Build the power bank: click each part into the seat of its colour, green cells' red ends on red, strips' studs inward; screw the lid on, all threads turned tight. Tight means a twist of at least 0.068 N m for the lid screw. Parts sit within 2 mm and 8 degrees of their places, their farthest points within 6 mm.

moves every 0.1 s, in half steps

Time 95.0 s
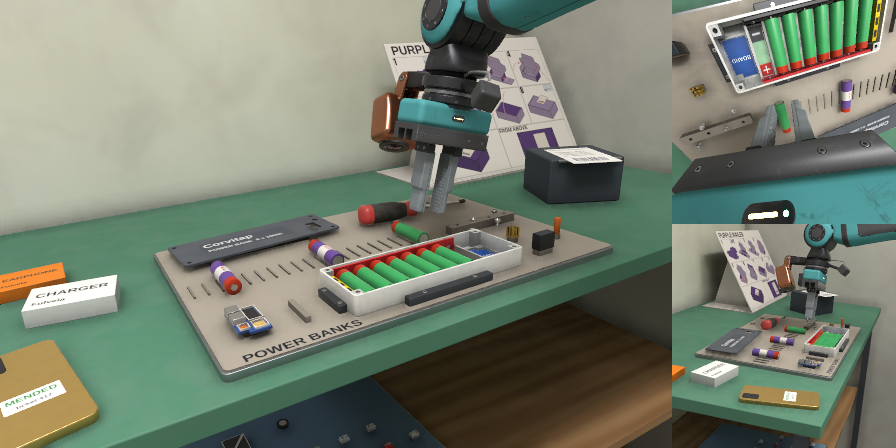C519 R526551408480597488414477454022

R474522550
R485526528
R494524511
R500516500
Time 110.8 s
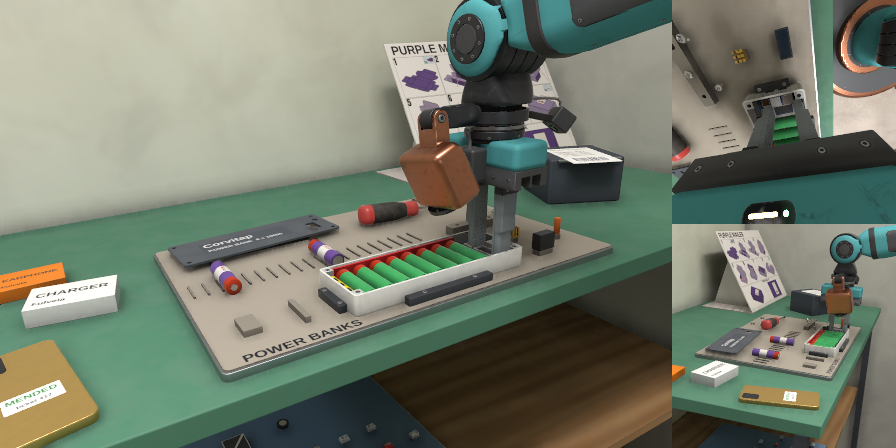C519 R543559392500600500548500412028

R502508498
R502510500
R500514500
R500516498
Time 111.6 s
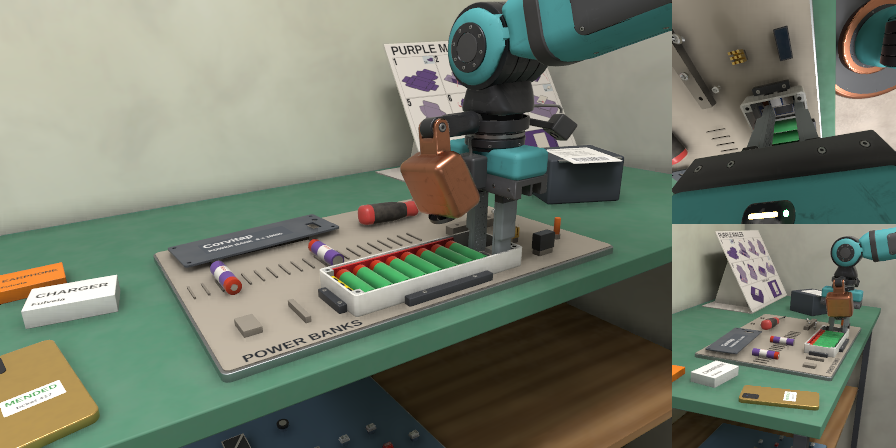C519 R543561392500600501548501412028

R500526498
R502532498
hold
hold
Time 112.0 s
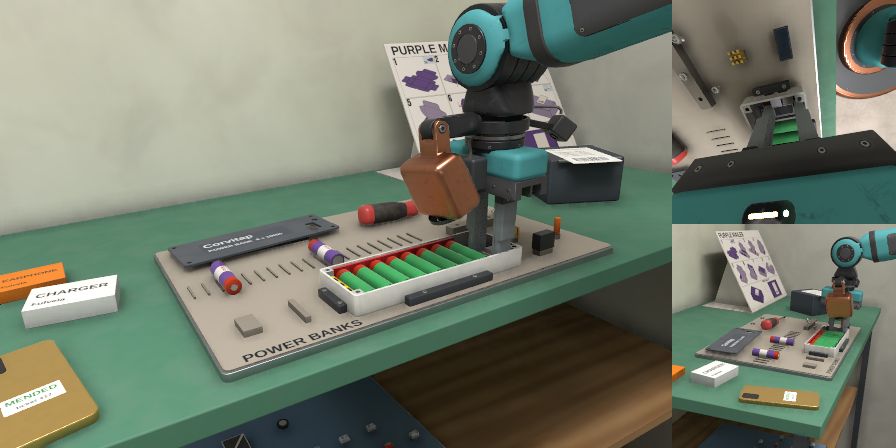C519 R543561393500600501548501412028

R500530498
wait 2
R500516498
R500502498498500500510
R500500498498500500504
hold
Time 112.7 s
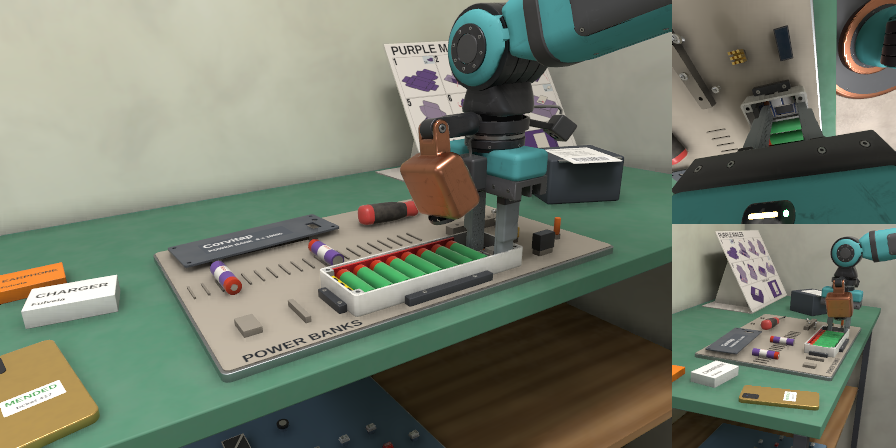C519 R543561393500600501548501412032

R502500498
hold
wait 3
R502488498
R502474498
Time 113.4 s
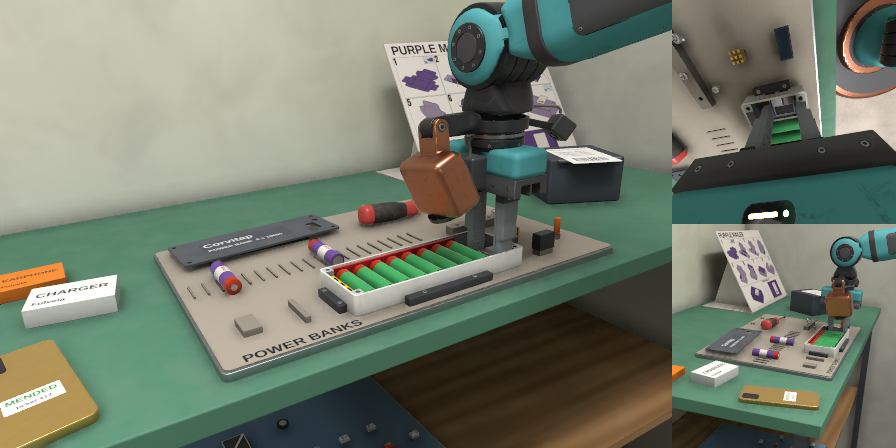C519 R543560393500600500548500412032

R502456498
R506444501500500500489
R525450513
R544462528
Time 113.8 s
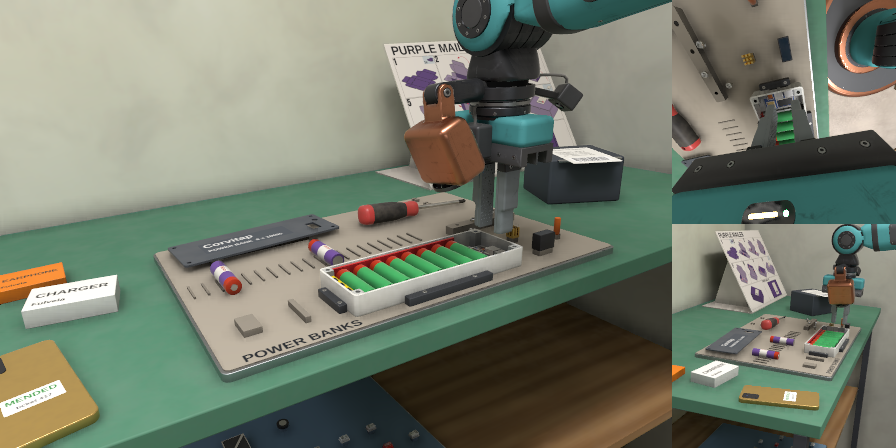C519 R545552394500600500548500412021

R570480543
R587490554
R598498560
R596502558
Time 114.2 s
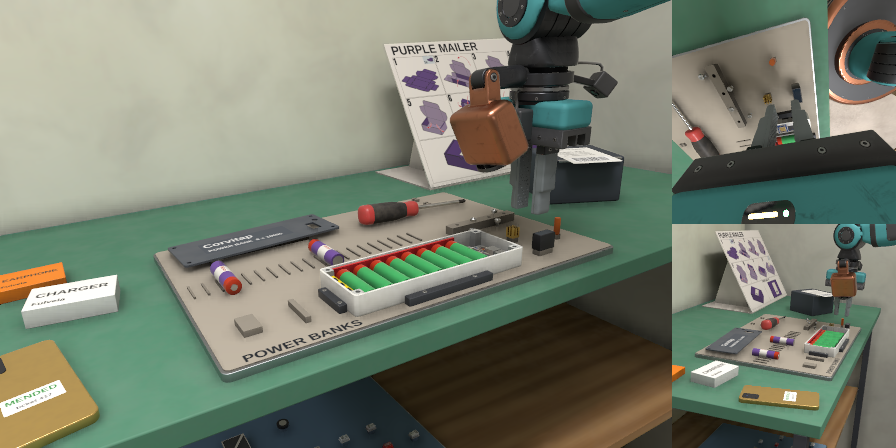C519 R560550403499600500548500412021

R581508549
R560512535
R535510519
hold
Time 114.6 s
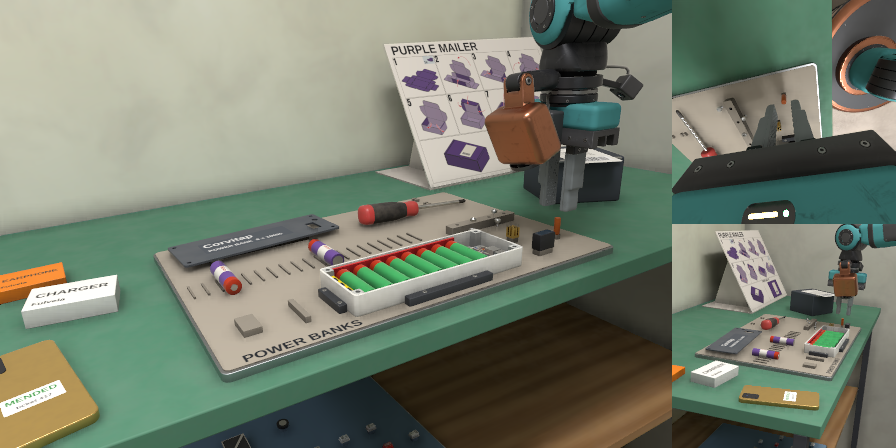C519 R570552409499600500548500412021

hold
hold
R502506498
R502514498
R502520498
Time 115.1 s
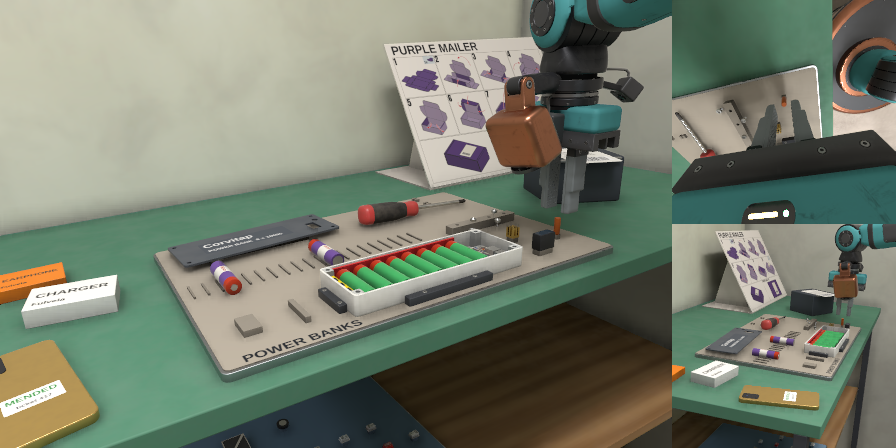C519 R570553409500600500548500412021

R500518498
R500514500
hold
R502504498
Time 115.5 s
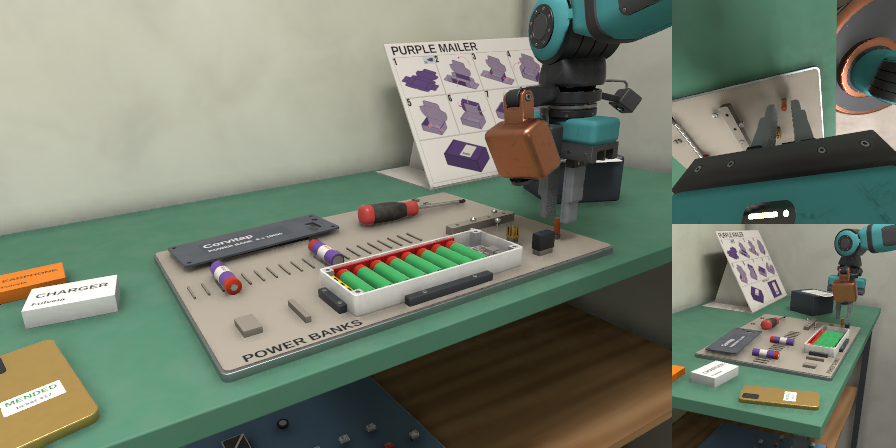C519 R570556409500600500548500412021

R502500498
R502498498500500500479
hold
hold
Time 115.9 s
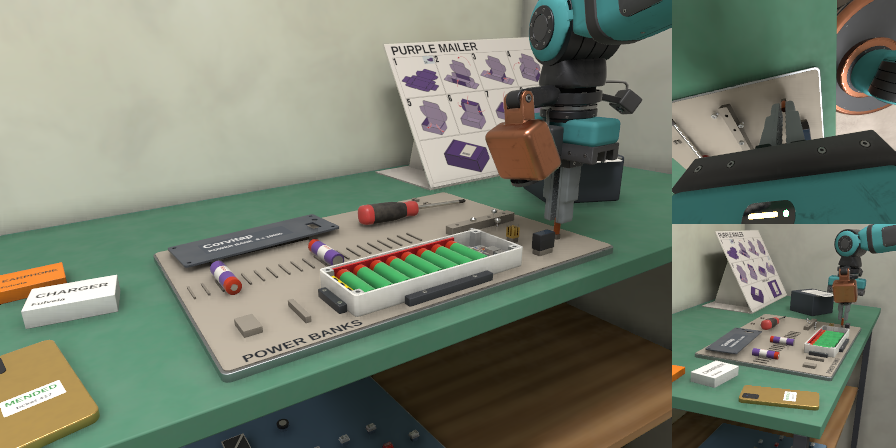C519 R570556409500600500548500412007

hold
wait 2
R500486498
R500470498
R497452496
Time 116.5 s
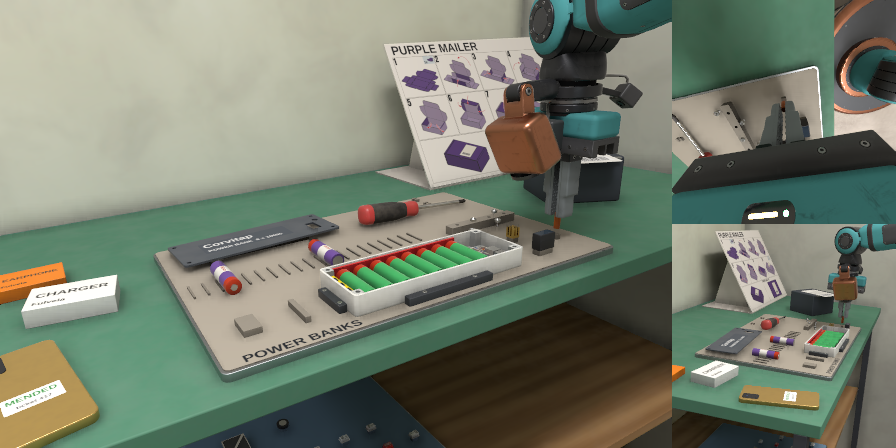C519 R570554409500600500548500412006

R491442496
R469452486
R442466475
R413484463
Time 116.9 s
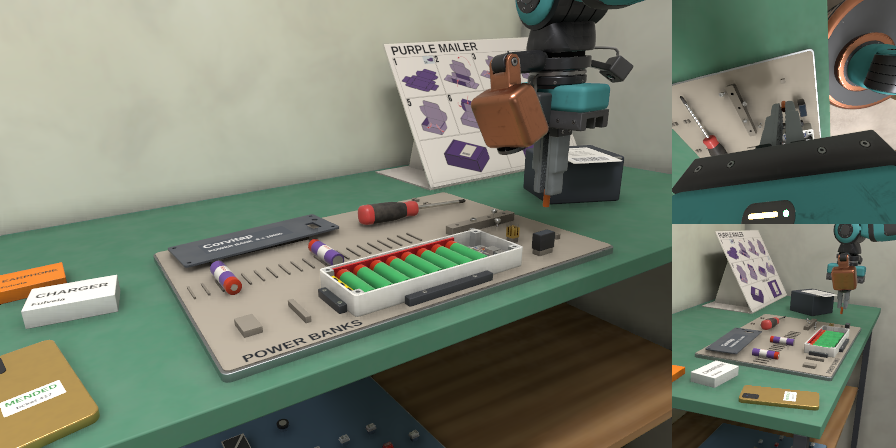C519 R563546407500600500548500412006

R397492458
R395504458
R408514462
R438524474
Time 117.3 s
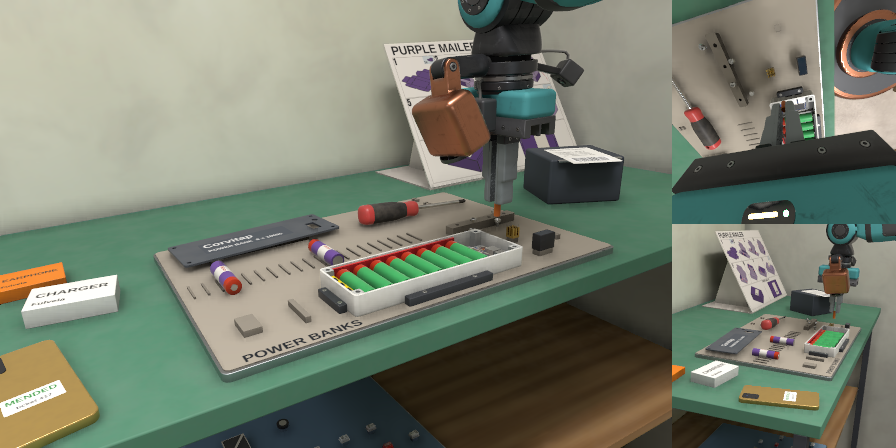C519 R546547400501600500548500412006

R466526484
R489520494
R497512496
hold
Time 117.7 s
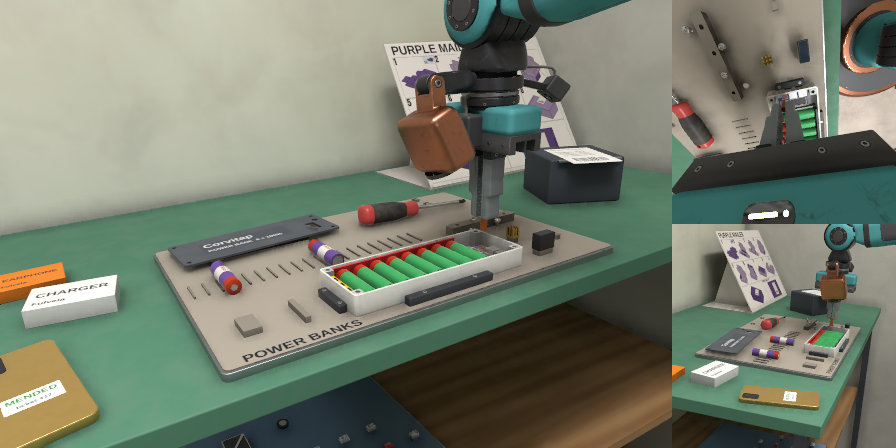C519 R543551399500600500548500412006

hold
hold
R502506498500502500500
R504514497
R504518497
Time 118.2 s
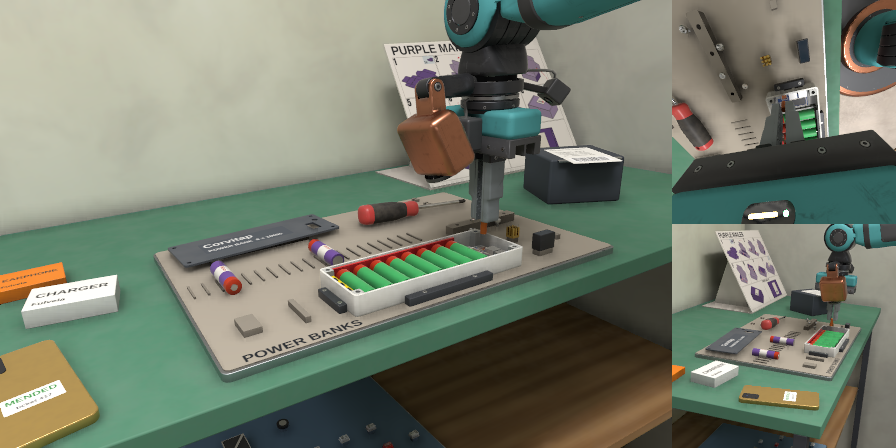C519 R543552399500600500548500412006

R504518497
R502516498
R500514500
R500510500
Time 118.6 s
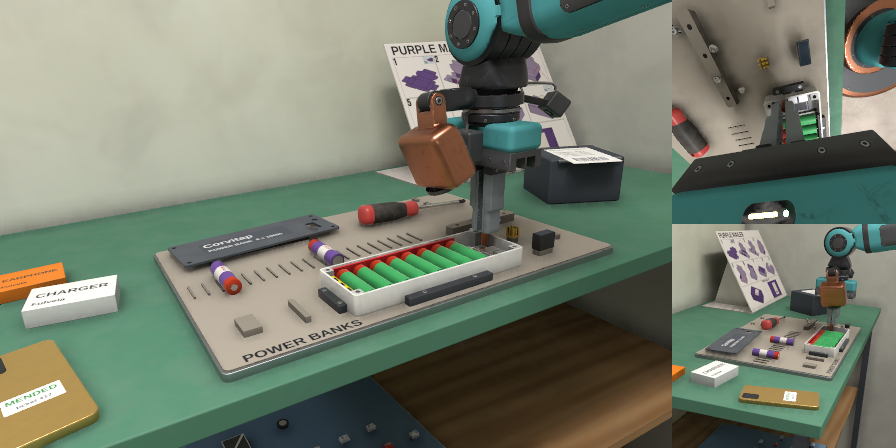C519 R544555399500600500547500412006

R500508500
R502510498
R502514498
R502516498
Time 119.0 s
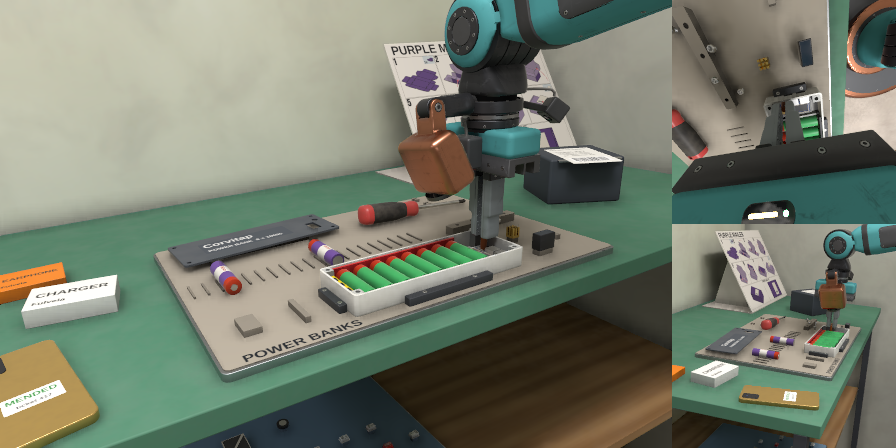C519 R543557399500600500547500412006

R502520498
R502520498
hold
hold
R502510498
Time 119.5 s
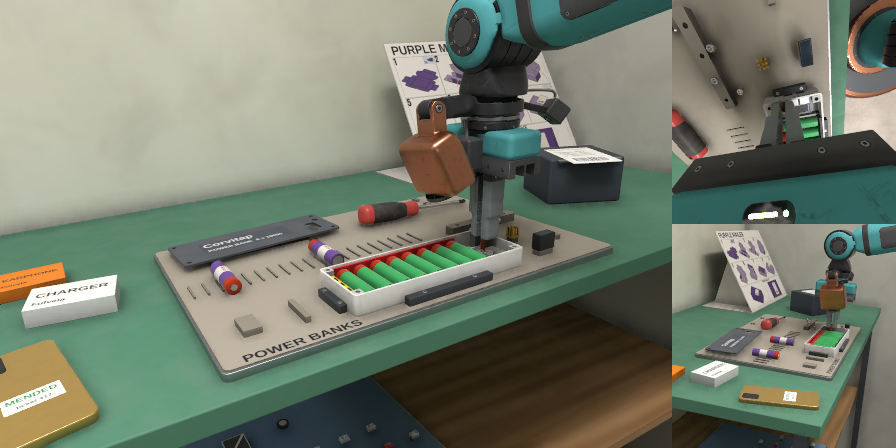C519 R543557399500600501547501412006

R502502498498500498510
R502500498498500498506
hold
R502500498500500500500
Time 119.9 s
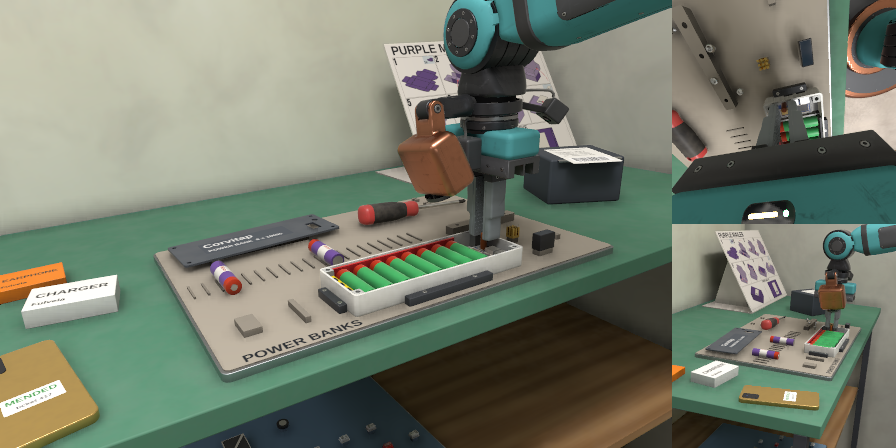C519 R543557399500600500547500412013

hold
hold
R502486498
R504474499500500500511
R517462511
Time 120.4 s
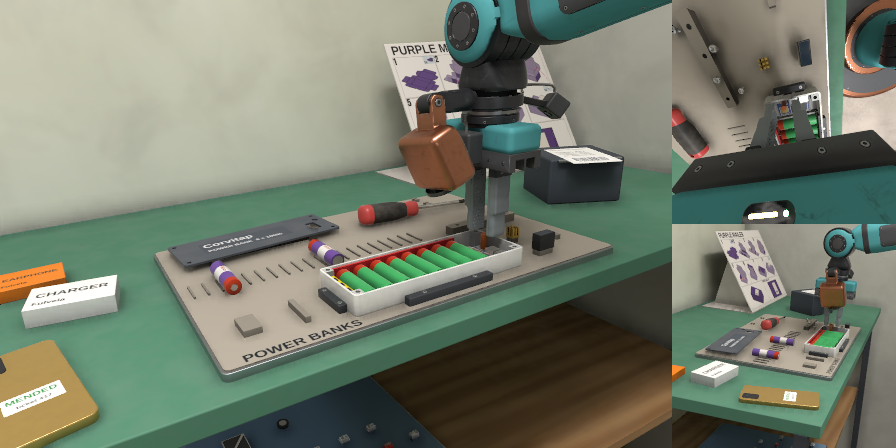C519 R544555399500600500548500412024

R532462524
R549478539
R559498547
R551514541
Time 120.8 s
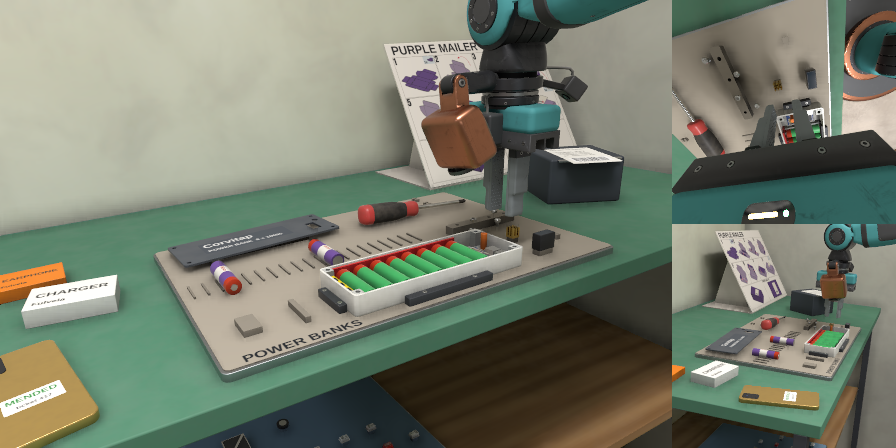C519 R552552406500600500547500412024

R536520525
R518516510
hold
hold
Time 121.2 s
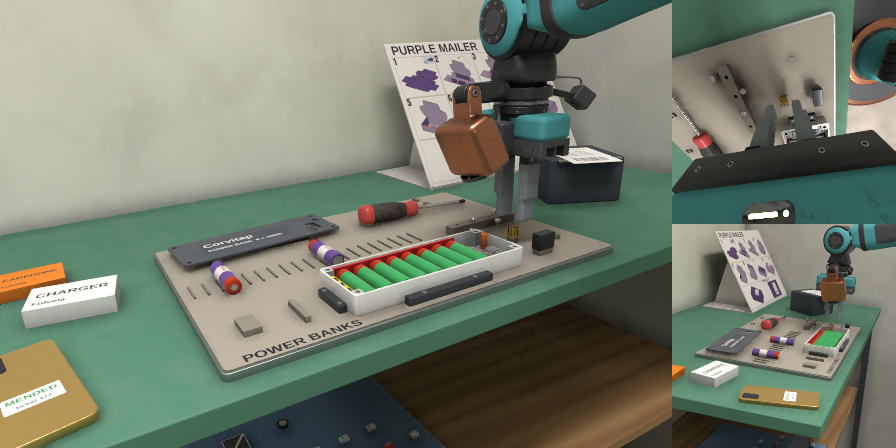C519 R555554408500600500548500412024

R500498498
hold
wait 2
R500508498
R500518498500502500500
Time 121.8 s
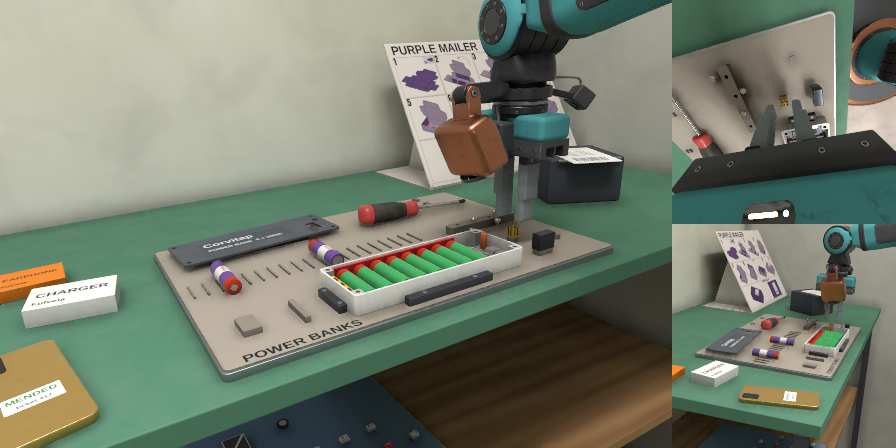C519 R555555408500600500547500412024

R500522498
R502520498
R502514498
R502510500
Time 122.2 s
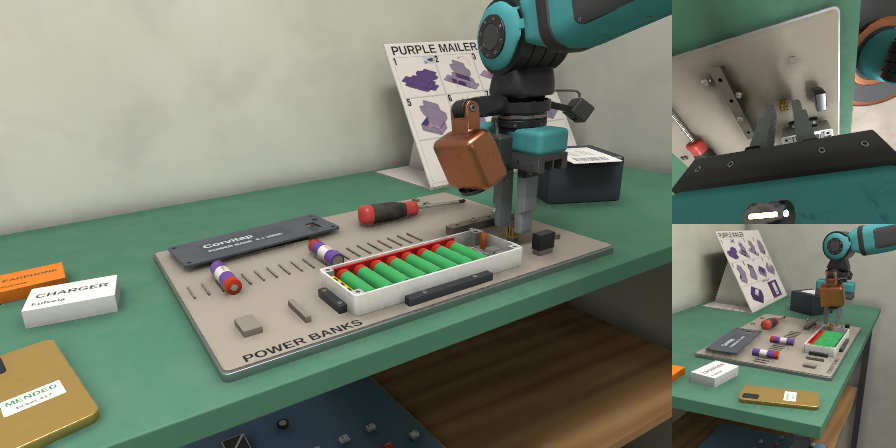C519 R555559408500600500547500412024

hold
hold
hold
R500498498500500500477
hold
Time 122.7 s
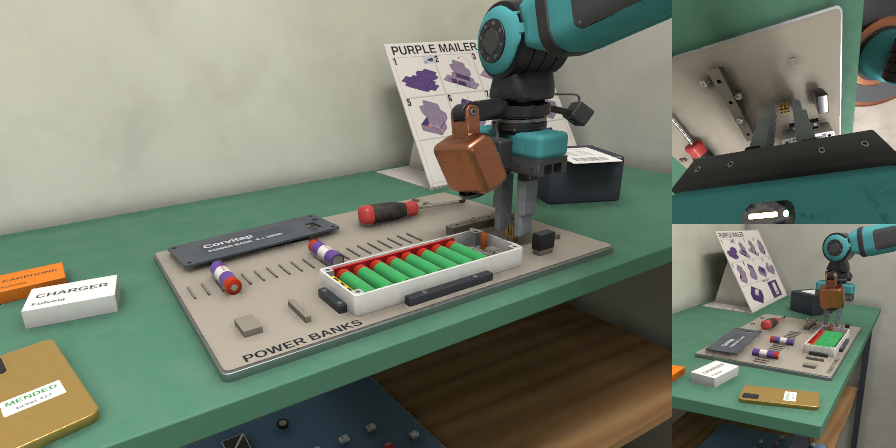C519 R555559408500600500547500412024

hold
hold
R502498498
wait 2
R502488498
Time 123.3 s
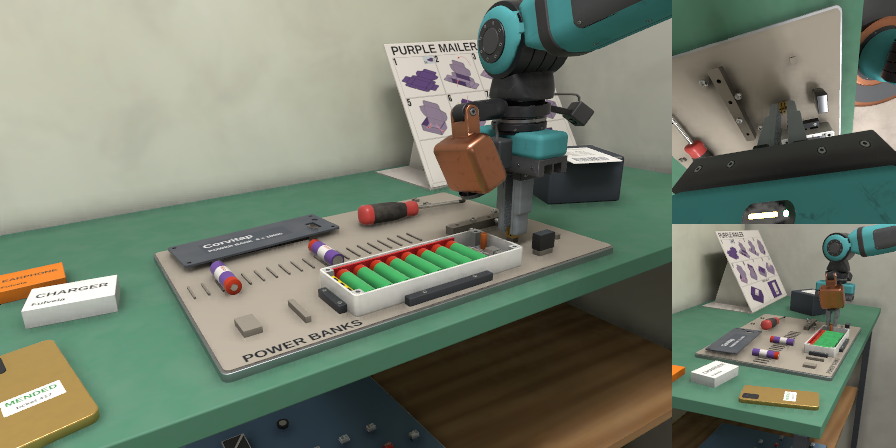C519 R555559408500600500547500412010

R500476498
R500458498
R497448496
R485450489
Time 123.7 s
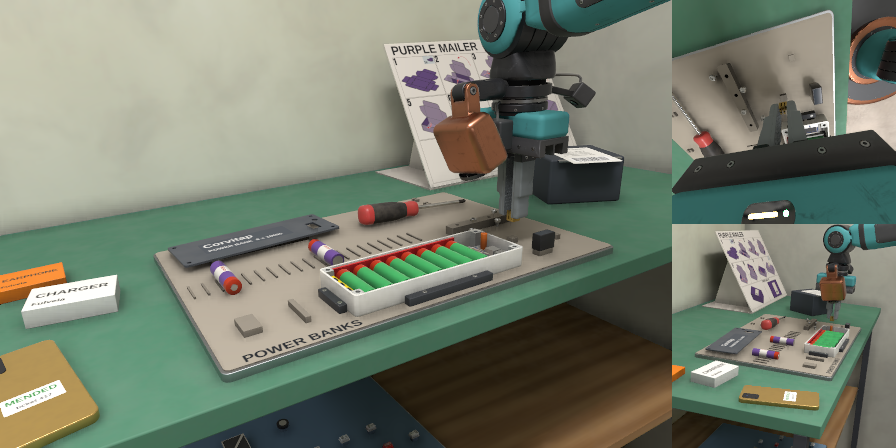C519 R555552408500600500547500412010

R471460477
R450476463
R437490454500498500500
R435506452
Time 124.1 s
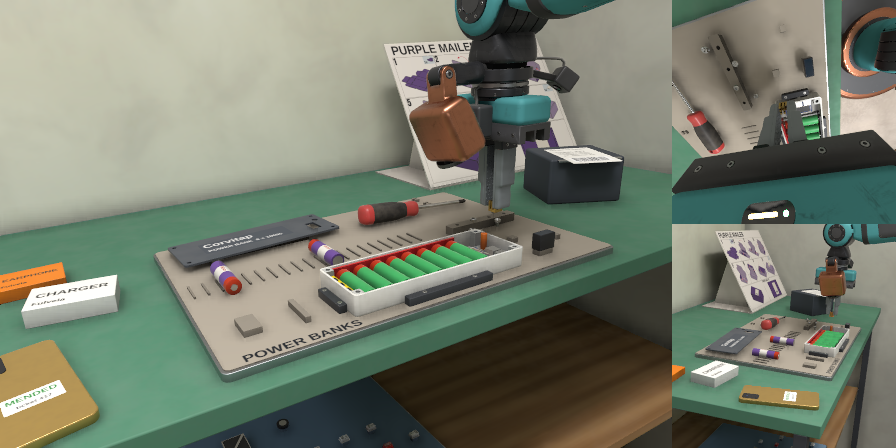C519 R546549402501600500547500412010

R444518458
R464524473
R481522486
R495516495
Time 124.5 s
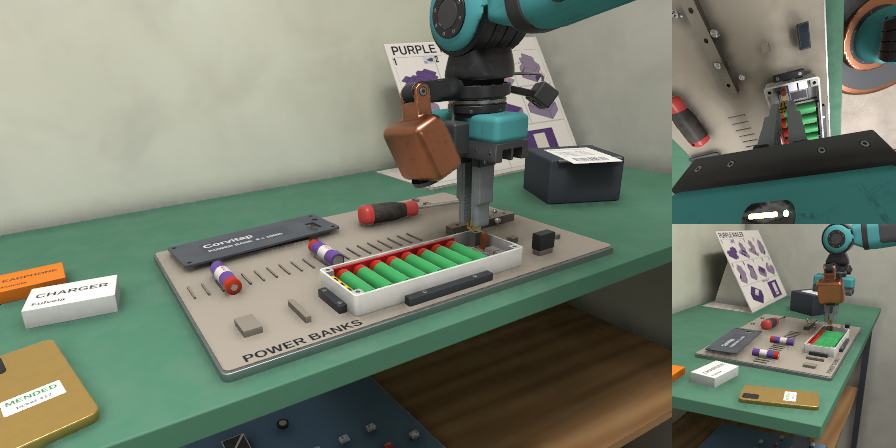C519 R539553398501600500547500412010

R499510496
R502504498
hold
hold
R502506500
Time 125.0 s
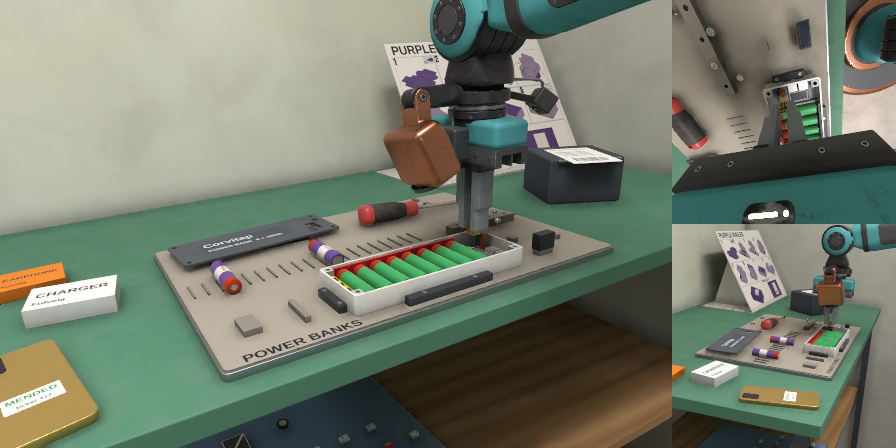C519 R539554397500600500547500412010

R502514498
R502520498
R500518498
R500516500
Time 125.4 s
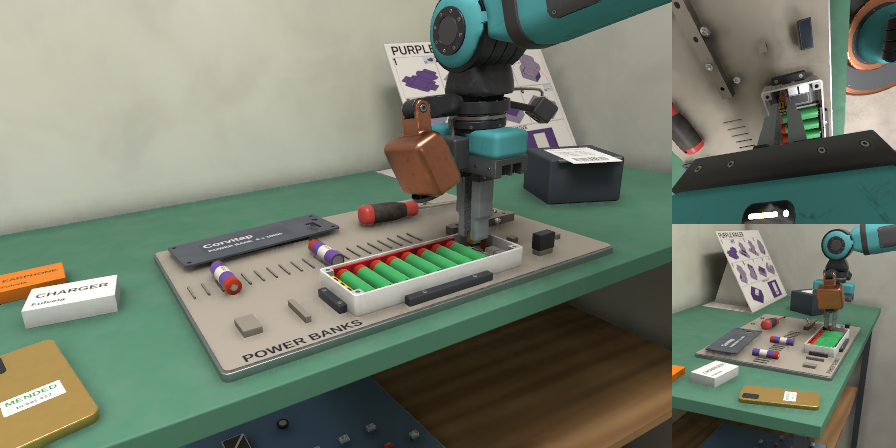C519 R540557397500600500547500412010

R500512500
R502510500
R502508498
R502510498
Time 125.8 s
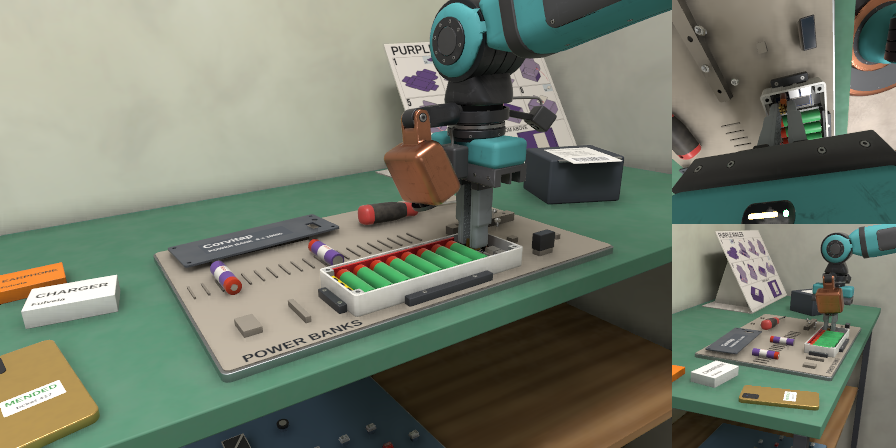C519 R540559397500600500547500412010

R500514498
R500518498
R500522498
R502522500
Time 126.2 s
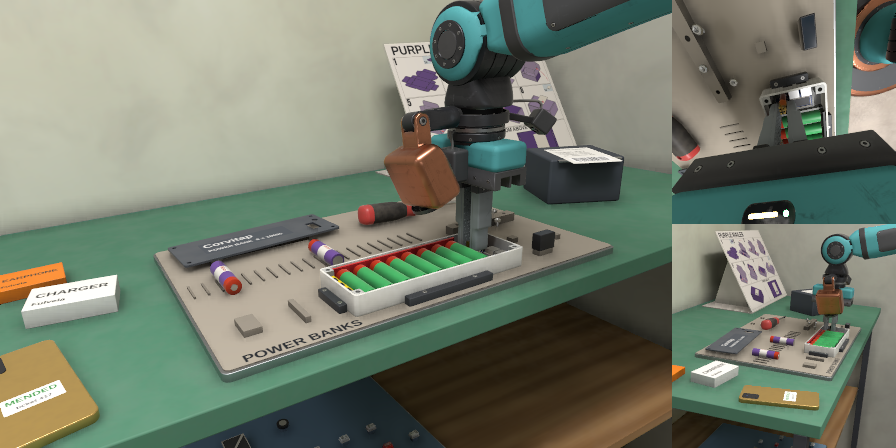C519 R539560397500600500547500412011

hold
hold
R502510498
R502502498500500500510
R502500498500498500506
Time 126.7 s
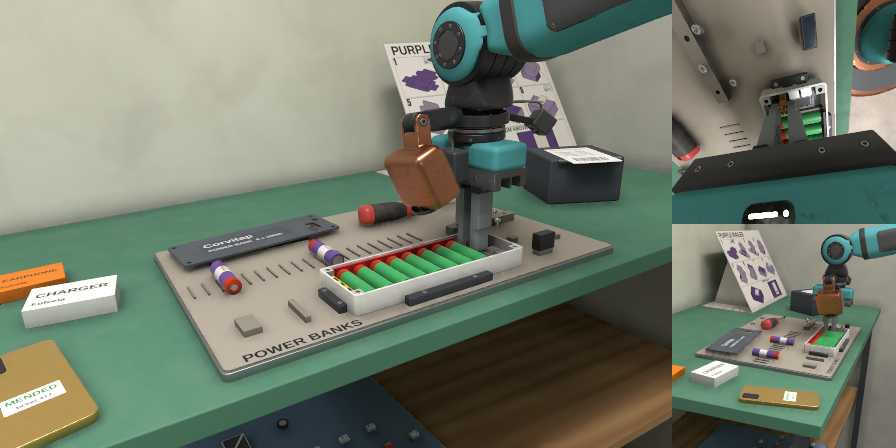C519 R540560397500600500547500412019

hold
R500500500500500500500
hold
hold
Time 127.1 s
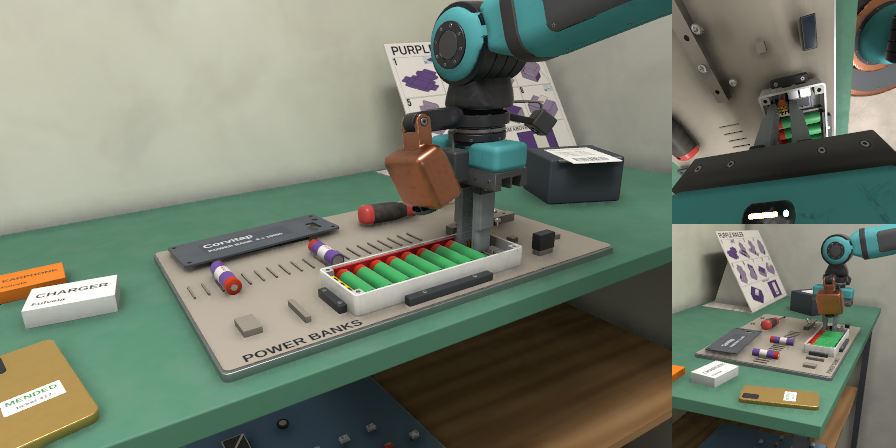C519 R540560397500600500548500412016

hold
R502488500
R502474500
R504456499500504500500
R507446496500512500521
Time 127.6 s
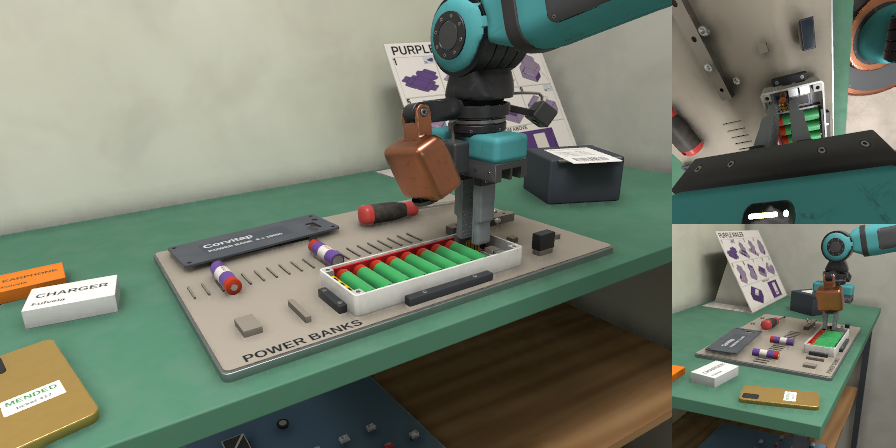C519 R540556398500600500547500412016

R518454498500538500500
R533470499500566500500
R545486499500594500500
R553494499500610500500
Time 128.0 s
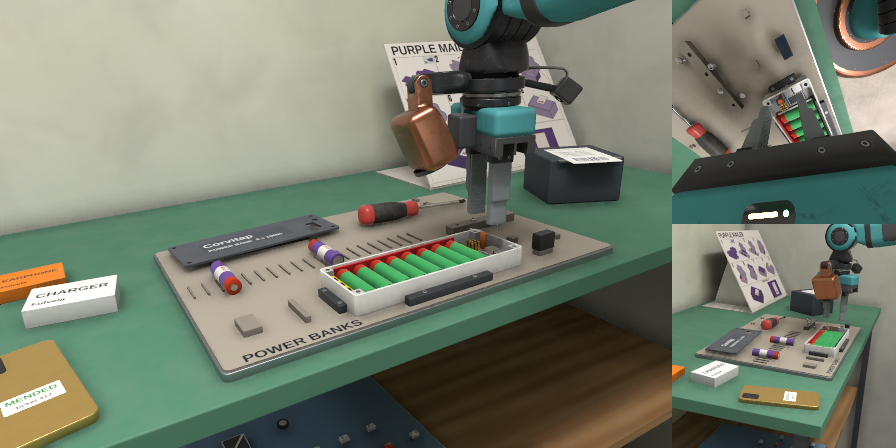C519 R544550398500600500515500401037

R557498500500618500500
R559500500500620500500
R557500499502618498500
R555502499502612498500
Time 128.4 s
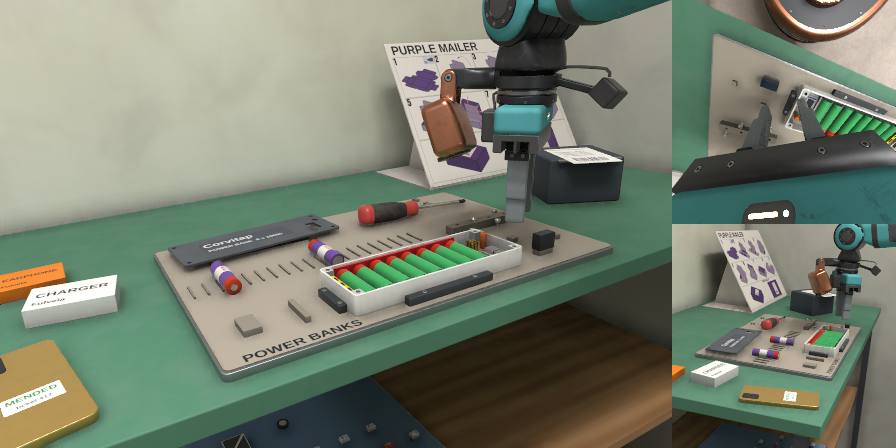C519 R554551398499600499446499416037

R545508499500592498500
R533514499500570500500
R518512498500540500500
hold
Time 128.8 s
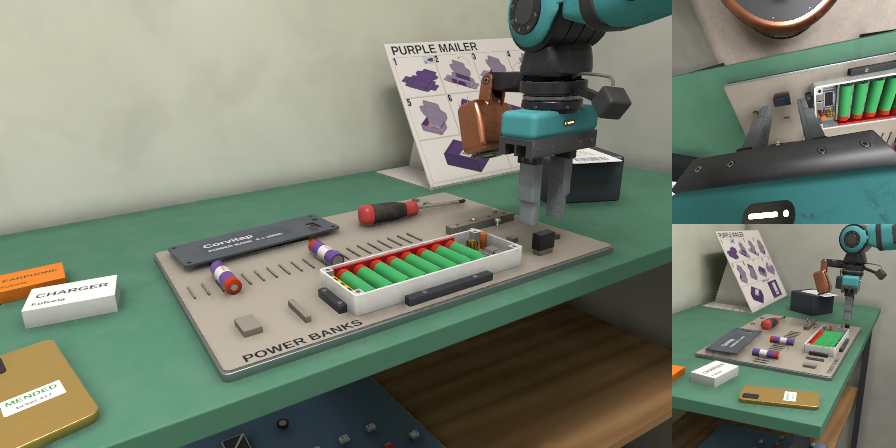C519 R561553398500600499413499450037

hold
hold
R502506498502500500500
R502514500
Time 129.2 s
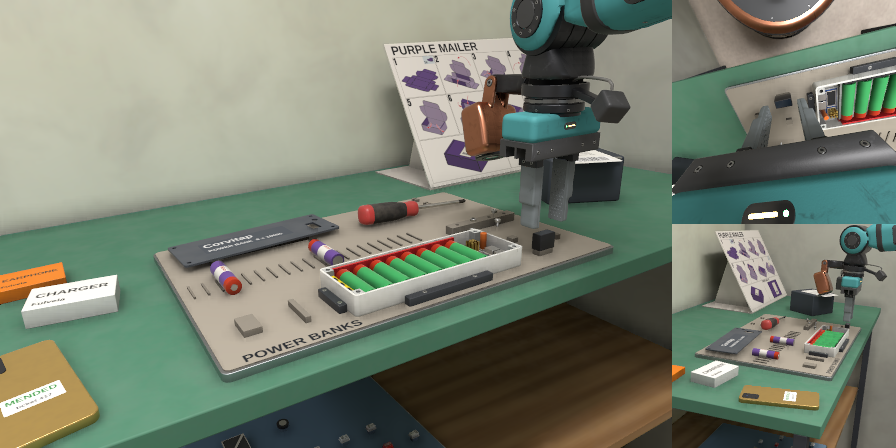C519 R561554398500600500413500452037

R502520498
R500518500
R500514498
R502508498
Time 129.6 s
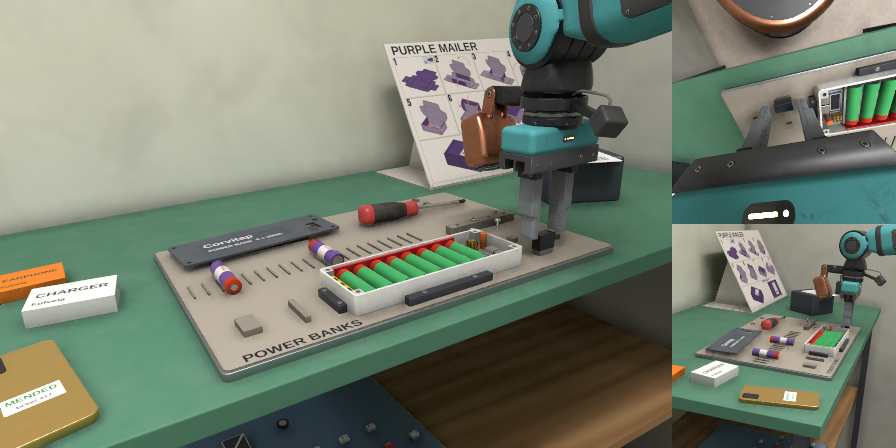C519 R561557398500600500413500452037

R502504498
hold
hold
R500498500500500500463
hold
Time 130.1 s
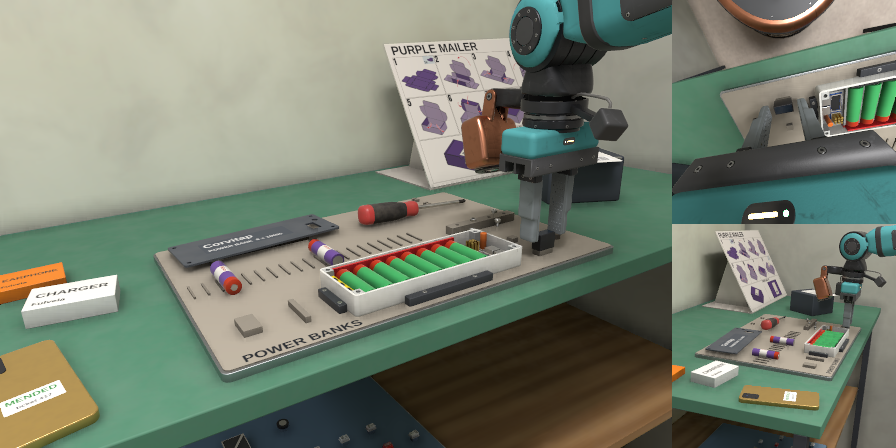C519 R561557398500600500413500452037

hold
R502498498
hold
hold
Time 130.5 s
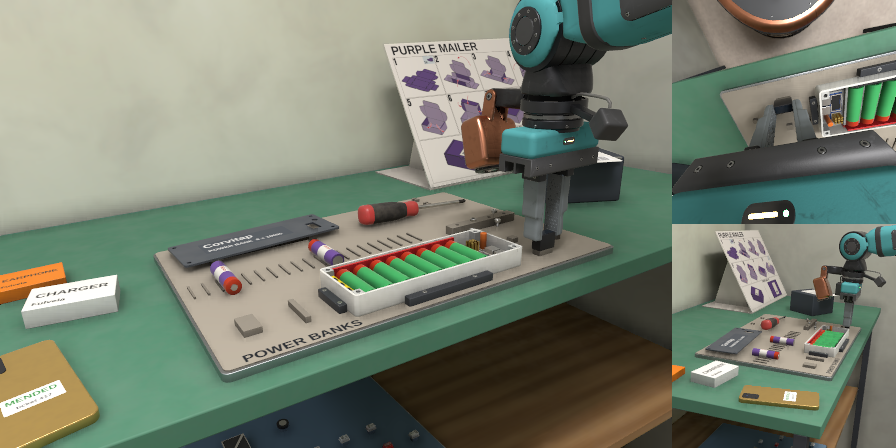C519 R561557398500600500413500452024

hold
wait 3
R502486498
R502472498
R500454498
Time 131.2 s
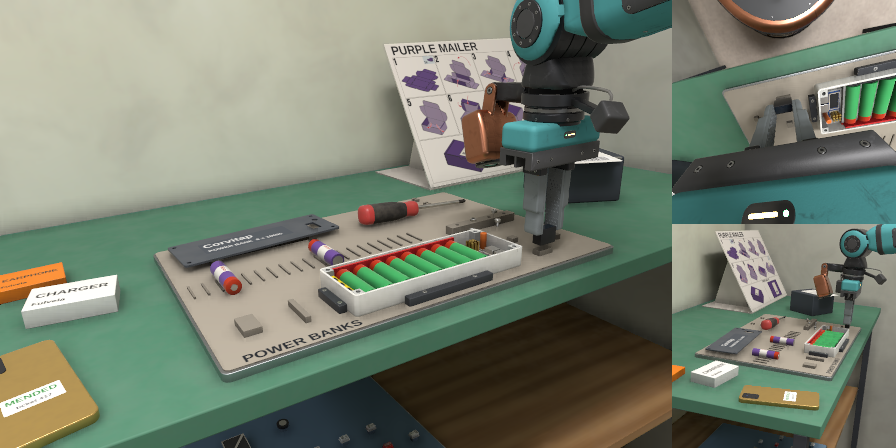C519 R561555398500600500413500452024

R497446496500494500500
R489450494500472500500
R480464492500448500500
R467480488500420500500
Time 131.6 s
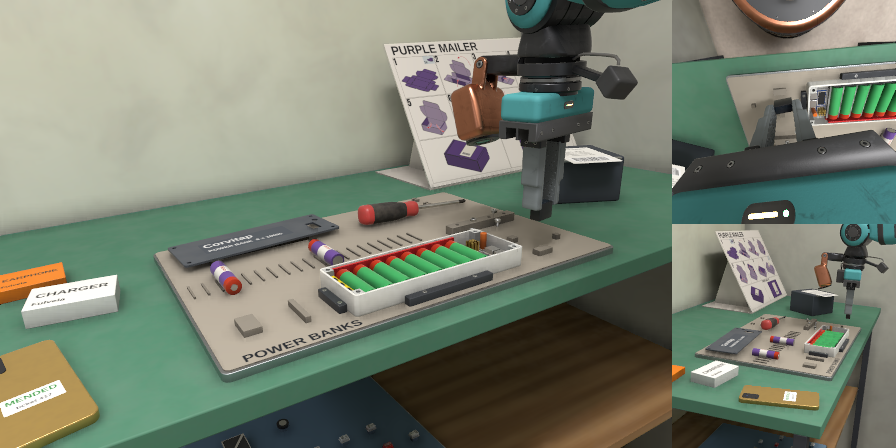C519 R558547397500600500424500435024

R460490486500400500500
R454496483500388500500
R454498483500384500500
R452500483498384500500
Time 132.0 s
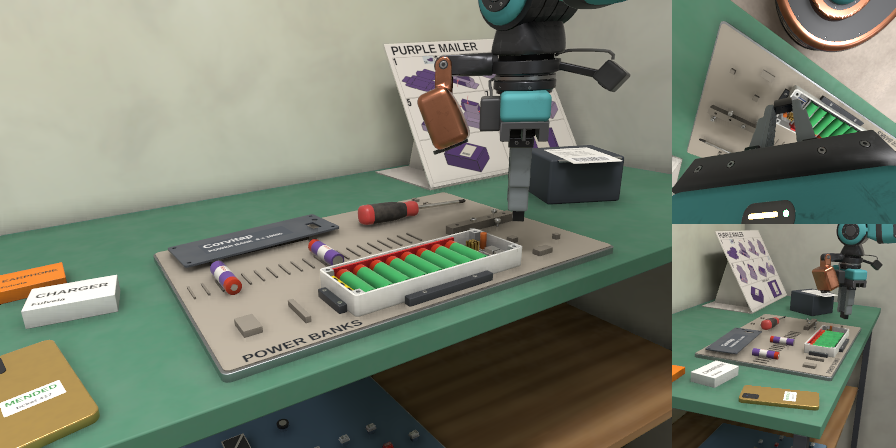C519 R550546395501600501481501402024

R454500485498386500500
R458508486498396500500
R465514487500412502500
R478522490500442502500
